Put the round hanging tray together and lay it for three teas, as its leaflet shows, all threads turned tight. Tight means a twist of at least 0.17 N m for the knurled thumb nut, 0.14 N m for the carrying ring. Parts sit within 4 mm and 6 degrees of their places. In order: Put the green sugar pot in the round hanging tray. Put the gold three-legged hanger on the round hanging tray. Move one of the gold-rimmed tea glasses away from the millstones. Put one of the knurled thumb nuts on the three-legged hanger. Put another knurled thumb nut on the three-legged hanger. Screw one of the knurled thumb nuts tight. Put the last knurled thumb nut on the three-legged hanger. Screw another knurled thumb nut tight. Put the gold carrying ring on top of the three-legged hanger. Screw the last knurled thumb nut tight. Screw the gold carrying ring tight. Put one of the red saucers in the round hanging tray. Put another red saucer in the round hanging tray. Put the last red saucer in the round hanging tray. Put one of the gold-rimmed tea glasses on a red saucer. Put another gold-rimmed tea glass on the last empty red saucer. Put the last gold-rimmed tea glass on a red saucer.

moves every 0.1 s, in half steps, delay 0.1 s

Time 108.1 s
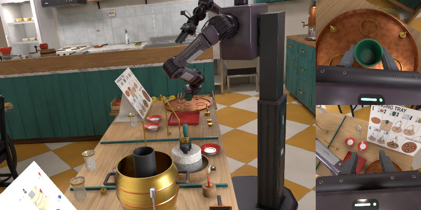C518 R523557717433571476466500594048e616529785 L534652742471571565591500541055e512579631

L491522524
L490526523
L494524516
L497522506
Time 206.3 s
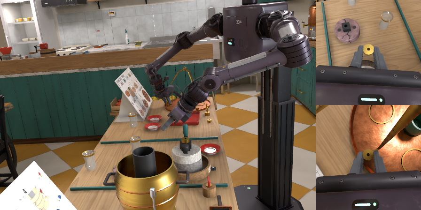C518 R501661747532587539578500437022e538556731 L494622539436571529540500592023e608549498

R501498496500532500509
R501498496500510503500
hold
R501498499500500500500
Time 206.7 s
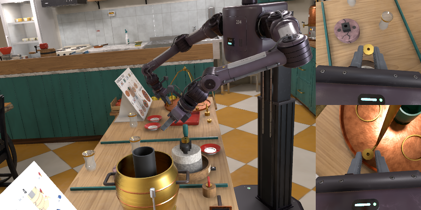C518 R500662747538587531563500422032e534560726 L494622539436571529540500591023e608549498

hold
R501498499500496500500
R503496500500476500500
R504496501501452501500
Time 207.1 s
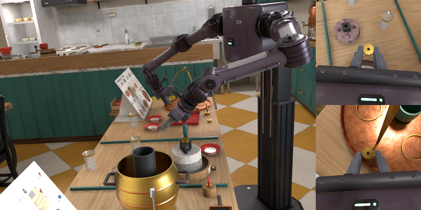C518 R500662747538587532566500425031e534560726 L494622539436571529540500592023e608549498

R506498503501430501500
R504498501500416500500
R504498498500424500500
R504498498499442501485
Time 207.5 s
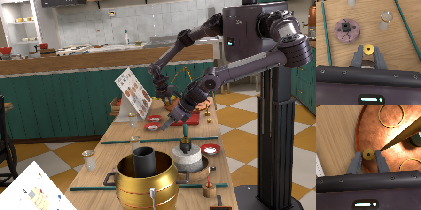C518 R501661747515587548595500470031e540553734 L494622539435571529540500591023e608549498

R503498500499468501500
hold
hold
R501498499500504500500
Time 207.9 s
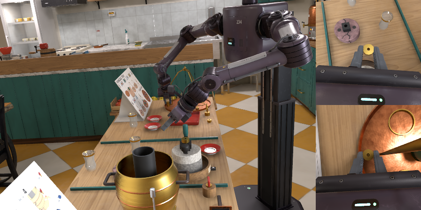C518 R501661747505587549599500490023e544548738 L494622539436571529540500592023e608549498

R501498499500524500500
R501498499500548500491
R500498500500570500500e462540462
R499498499500582500500
